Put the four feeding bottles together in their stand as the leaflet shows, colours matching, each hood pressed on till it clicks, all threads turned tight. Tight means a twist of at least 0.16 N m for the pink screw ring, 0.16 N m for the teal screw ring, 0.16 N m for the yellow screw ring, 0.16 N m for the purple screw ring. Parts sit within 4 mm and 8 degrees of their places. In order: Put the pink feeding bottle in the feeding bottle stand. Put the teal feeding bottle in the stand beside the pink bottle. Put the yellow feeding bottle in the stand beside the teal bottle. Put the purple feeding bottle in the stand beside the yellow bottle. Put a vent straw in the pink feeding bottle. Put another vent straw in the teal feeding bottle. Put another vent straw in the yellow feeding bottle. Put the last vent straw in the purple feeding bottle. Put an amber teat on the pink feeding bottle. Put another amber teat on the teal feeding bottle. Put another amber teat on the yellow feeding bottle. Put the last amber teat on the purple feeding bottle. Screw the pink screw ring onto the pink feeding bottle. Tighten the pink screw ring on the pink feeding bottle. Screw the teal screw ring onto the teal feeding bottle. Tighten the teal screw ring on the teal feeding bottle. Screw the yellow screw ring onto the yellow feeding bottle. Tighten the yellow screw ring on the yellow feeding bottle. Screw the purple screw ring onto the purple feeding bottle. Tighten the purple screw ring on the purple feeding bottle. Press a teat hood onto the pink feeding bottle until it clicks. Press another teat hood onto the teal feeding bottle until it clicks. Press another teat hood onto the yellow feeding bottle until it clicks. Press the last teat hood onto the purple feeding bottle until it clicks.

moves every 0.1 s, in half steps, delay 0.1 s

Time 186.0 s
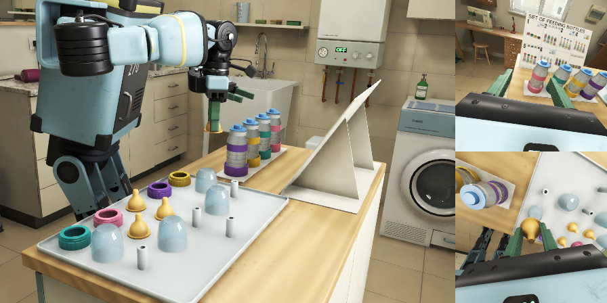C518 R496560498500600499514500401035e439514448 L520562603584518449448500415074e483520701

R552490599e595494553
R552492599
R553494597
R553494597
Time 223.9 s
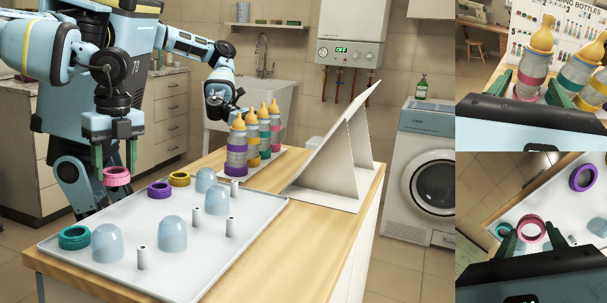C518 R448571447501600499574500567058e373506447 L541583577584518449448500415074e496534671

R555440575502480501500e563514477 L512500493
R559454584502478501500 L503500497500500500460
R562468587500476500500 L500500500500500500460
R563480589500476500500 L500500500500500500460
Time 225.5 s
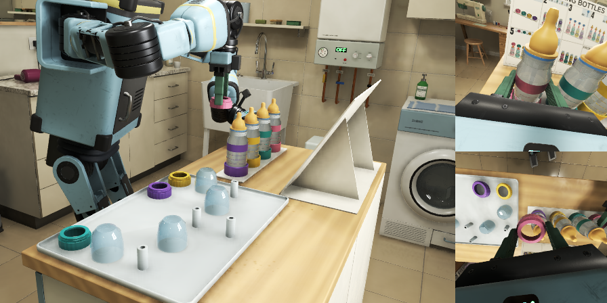C518 R501548522499600499512501599057e462512462 L543583576584517449448500415057e496534670

R561488589502476501500e573482580
R563484591502476499500e567486584
R563488589501476498500e560488588
R563486589501476498500e552486592
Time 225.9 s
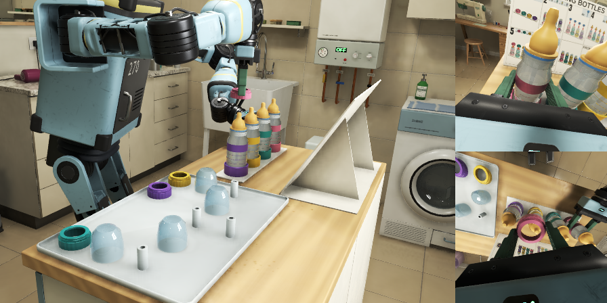C518 R516545544499600500492500600057e477509481 L543583576584517449448500415057e496534670

R563488589501474498500
R561494589501474498500
R563496589501476498500
R563504589501476498500
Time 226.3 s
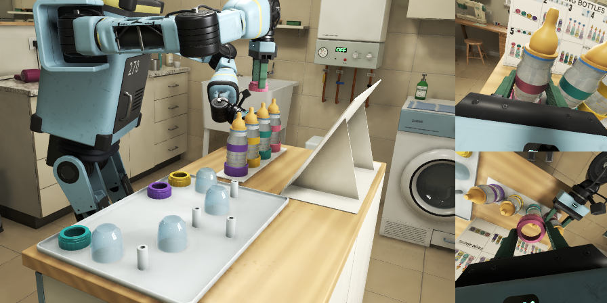C518 R528543561499600500475500597057e486506503 L543583576584517449448500415057e496534670

R556520579501478498500
R545532565501482498500
R529536538501490498500
R514530515501494498500
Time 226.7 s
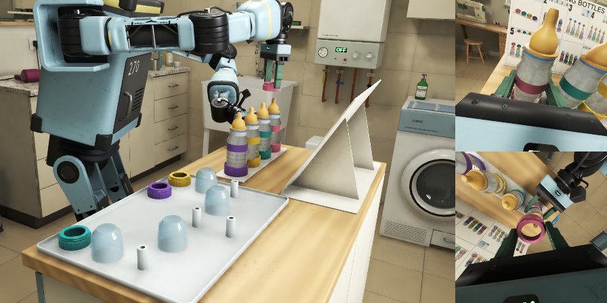C518 R539547578499600500461500592057e488507522 L543583576584517449448500415057e496534670

R506518500
hold
R500502500
hold
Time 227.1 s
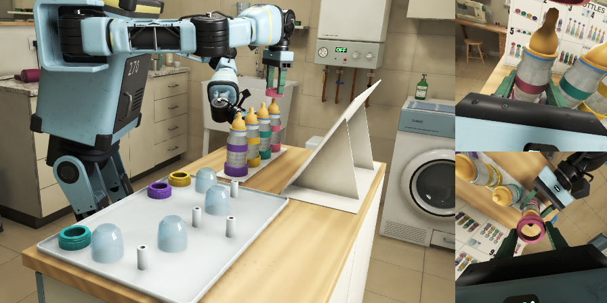C518 R540551578500600500460500592057e488509522 L543583576584517449448500415057e496534670

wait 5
R501516498
R499536498e502512492
R499554498
R501558498
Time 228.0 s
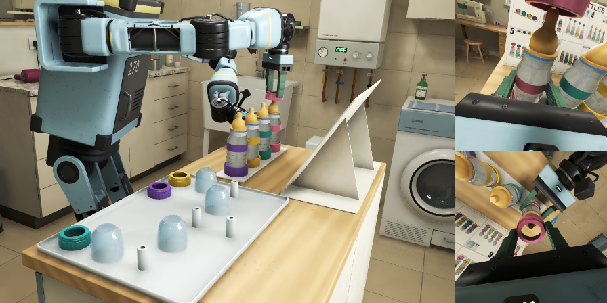C518 R540556578500600500460500591057e489512521 L543583576584517449448500415057e496534670

R500550500
R500536500
R498528499
R500524500
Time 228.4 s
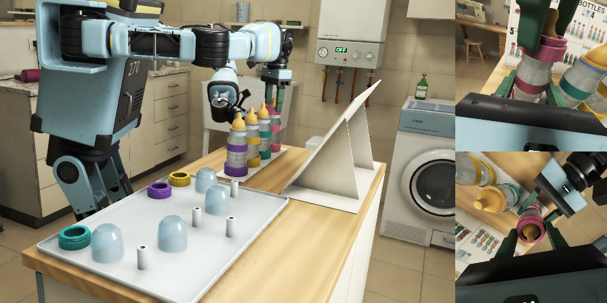C518 R540566578500600500460500592057e489517520 L543583576584518449448500415057e496534670

R498514499 L501502502500500500500
hold
hold
L502500501
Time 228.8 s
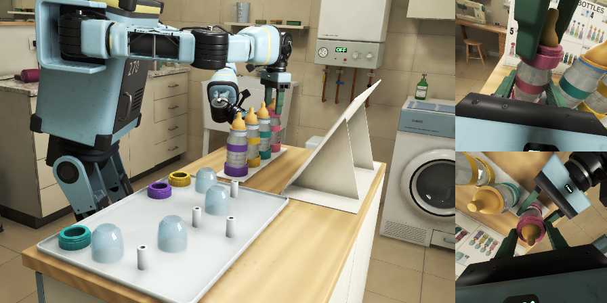C518 R540567578501600500460500592057e488517520 L543583576584517449448500415057e496534670

R498512499499508502500
R498512499499546502500
R498512499499588502500
R500512500500608500500e499504502
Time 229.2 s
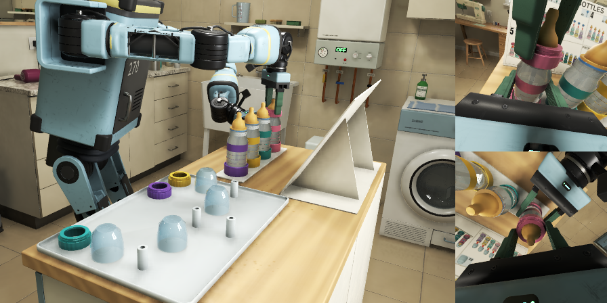C518 R540567578501600500482500598057e488518521 L543583576584517449448500415057e496534670

R500510500500612500500e499502502
R500510500500614500500e499506502
R500510500500612500500e501508502
R500510500500612500500e501508502
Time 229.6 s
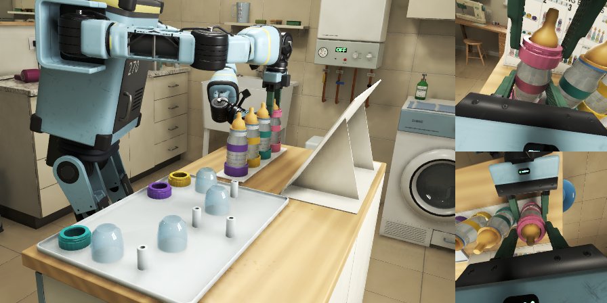C518 R540567578501600500560499580057e488518521 L543583576584517448448500415057e496534670

R500510500500614500500e501508502
R500510500500614500500e499508502
R500510500500614500500e499508502
R500510500500614500500e499510502
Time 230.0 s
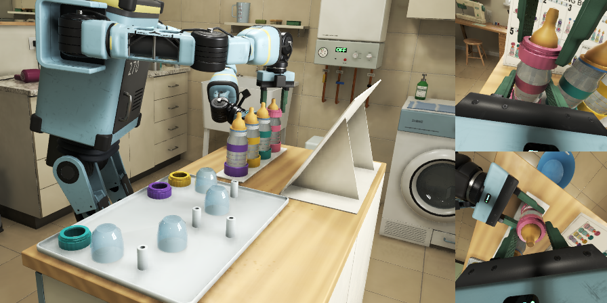C518 R540567578501600500600499509057e488518521 L543583576584517448448500415057e496534670

R501510498500614500500e502510501
R501510498500614500500e502510501
R501510498498612499500e499510502
R501508498498614499500e499508502
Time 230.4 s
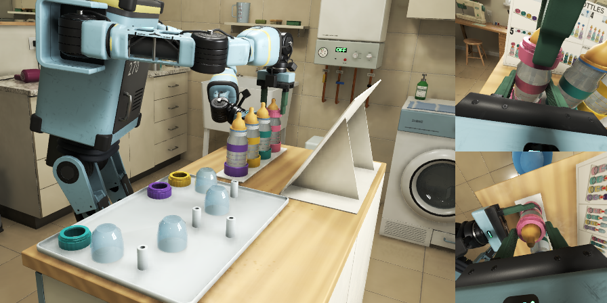C518 R540567578500600500573500432057e488520521 L543583576584517448448500415057e496534670

R501508498498614499500e499508502
R501508498498614499500e500510500
R501508498498614499500e499510502
R499508498498614499500e498510501
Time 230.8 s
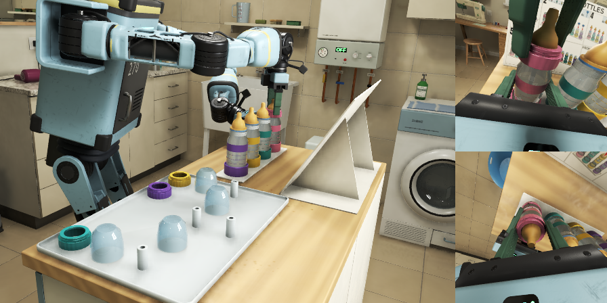C518 R540567578500600500498500400057e488521522 L543583576584517449448499415057e496534670

R499508498498612499500e498508501
R499508498498614499500e499510502
R499508498498614501500e499510502
R499508498498614501500e499510502
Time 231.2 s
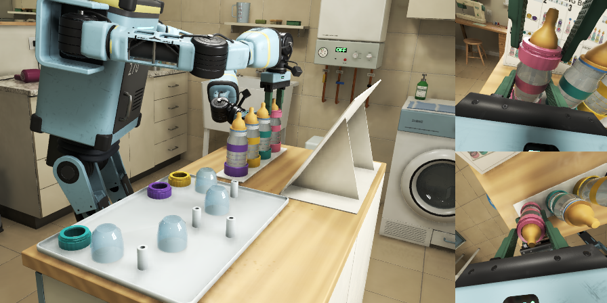C518 R540567578501600500424501435057e488522521 L543583576584517449448499415057e496534670

R499508498498604501500e499510504
R499508498498566501500
R499508498499526502500
hold
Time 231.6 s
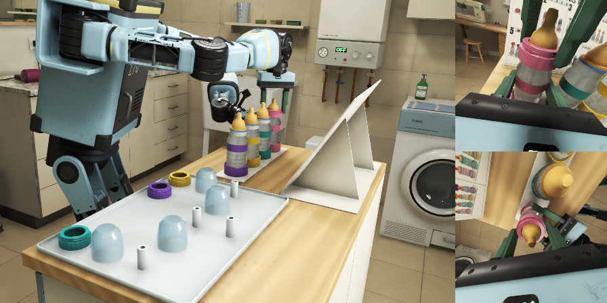C518 R540567578501600500401501489057e488524522 L543583576584518449448499415057e496534670

hold
R498506499499500502513
hold
hold
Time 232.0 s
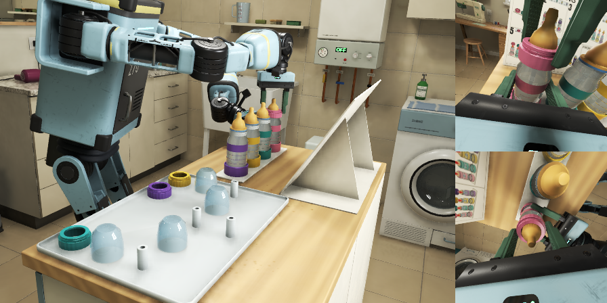C518 R540568578500600500401501490069e488524522 L543583576584518449448500415057e496534670

hold
R500500500500492500500
R500502500500456500500
R500502500499414502500
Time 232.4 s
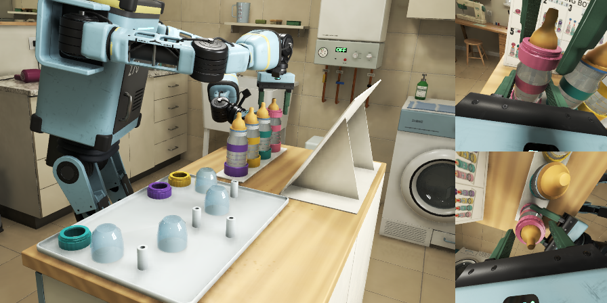C518 R540568578500600500401500483070e488524522 L543583576584517449448500415057e496534670

R500500500499394502500
R500500500500392500500
R500500500500392500500e501488498
R500500500499390502500
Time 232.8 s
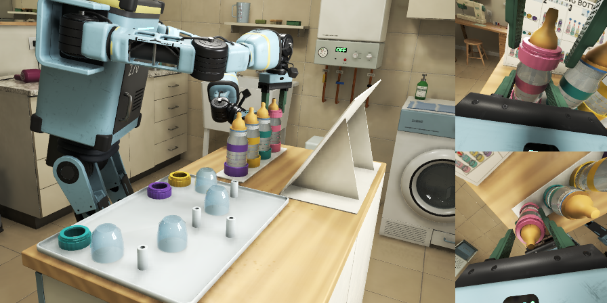C518 R540568578500600500441500419070e488522522 L543583576584517449448500415057e496534670

R502500501499390502500
R499504502501392502500
R499500502502392501500e501492496
R500500500500392500500
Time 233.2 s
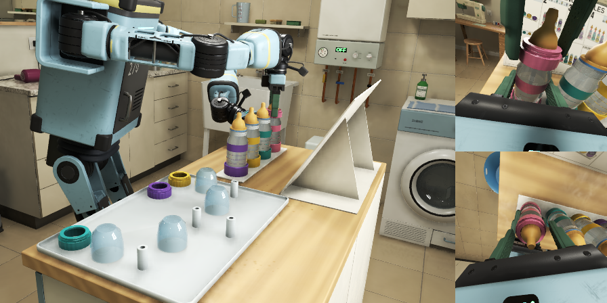C518 R540568578500600500519500402070e488521522 L543583576584517449448500415057e496534670

R500500500499390502500
R499500502499390502500
R500500500500392500500
R500500500502392501500e501492496
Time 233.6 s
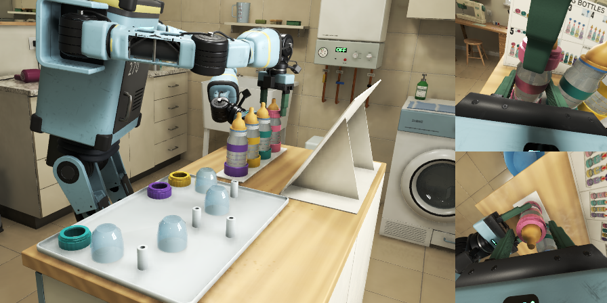C518 R540568578500600499585500447070e488520522 L543583576584517449448500415057e496534670

R500500500501392502500
R500500500499392502500
R498502499500390500500
R498500499500390500500e502494494
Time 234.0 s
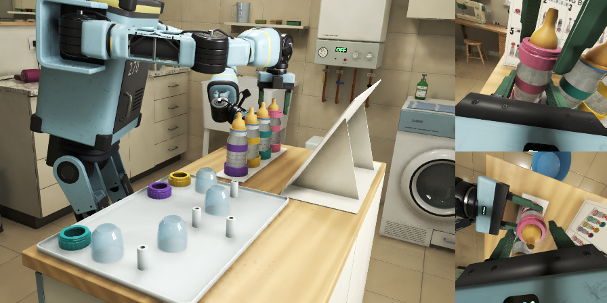C518 R540568578500600500597500525070e488519521 L543583576584517449448500415057e496534670

R499500498500392500500
R500500500500392500500
R500500500501390502500
R500500500501392502500e500492500
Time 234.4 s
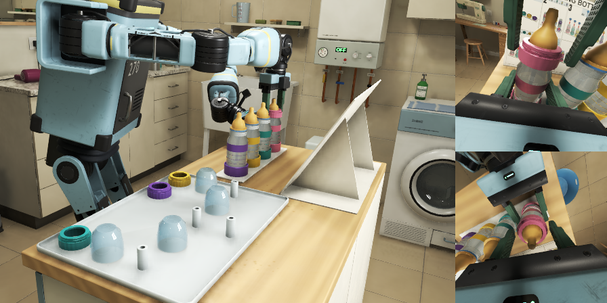C518 R540568578500600500548500588070e489519521 L543583576584517449448500415057e496534670

R500500500500390500500
R501498498500398500500
R498502499500436500500
hold
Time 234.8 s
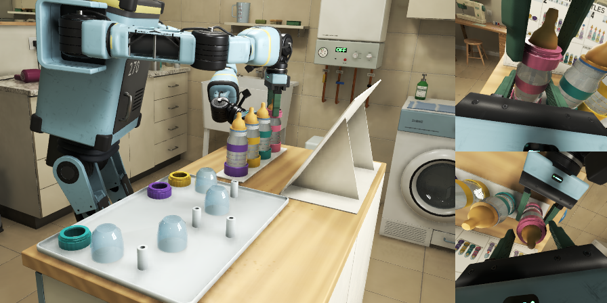C518 R540568578500600500472500596070e489518520 L543583576584517449448500415057e496534670

hold
hold
R500500500499500502495
hold
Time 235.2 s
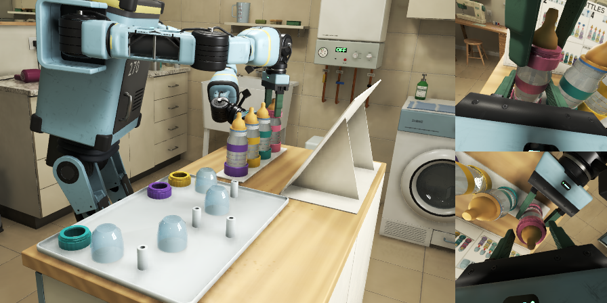C518 R540568578500600499471500596065e489518521 L543583576584517449448500415057e496534670

R500500500500500500500
R500500500501500498495
hold
R500500500500500500495
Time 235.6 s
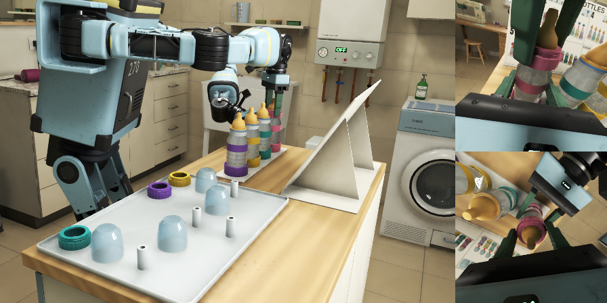C518 R539568578501600500471500596060e489518520 L543583576584517449448500415057e496534670

hold
hold
R500500500500526500500
R500500500500570500495
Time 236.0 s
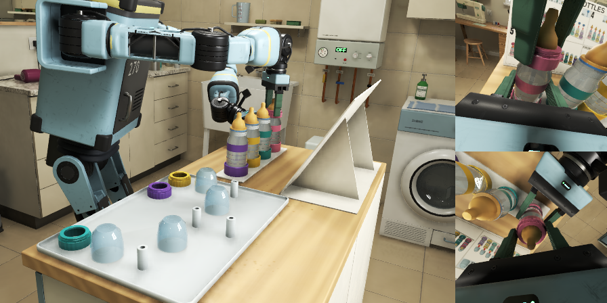C518 R540568578500600500478500597058e489518520 L543583576584518449448500415057e496534670

R502500501500600500500e499498502
R502500501500610500500
R502500501498612499500
R500502500498612499500
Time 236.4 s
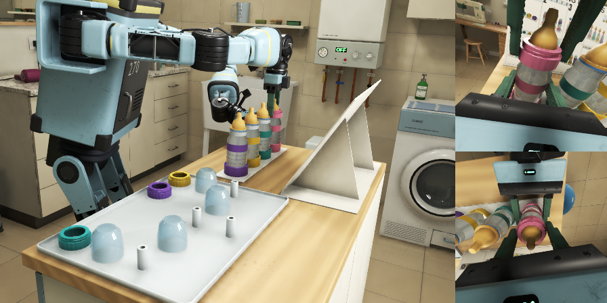C518 R540568578500600500554500584058e489518521 L543583575584518449448500415057e496534670

R501500498499612498500e500500500
R501500498498612499500
R501502498498612499500
R501502498498612499500
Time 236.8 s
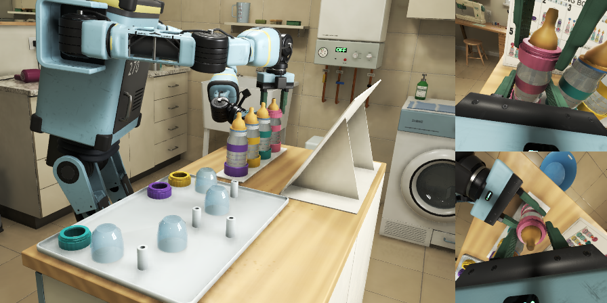C518 R540568579500600500599500516058e488519521 L543583575584517448448500415057e496534670

R501500498498612499500e500500500
R501502498500612500500
R501502498500612500500
R499502498498612499500
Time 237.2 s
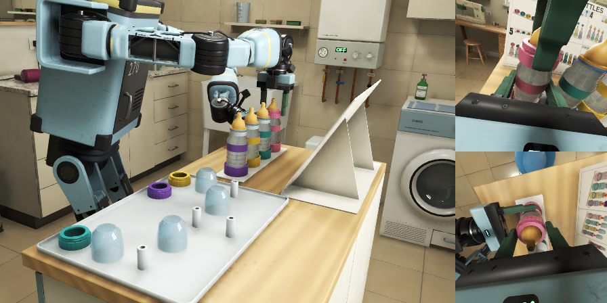C518 R540568579500600500578500438058e488521522 L543583575584517448448500415057e496534670

R499502498498610499500e500500500
R499502498498612499500
R499502498498612499500
R499502498498612499500
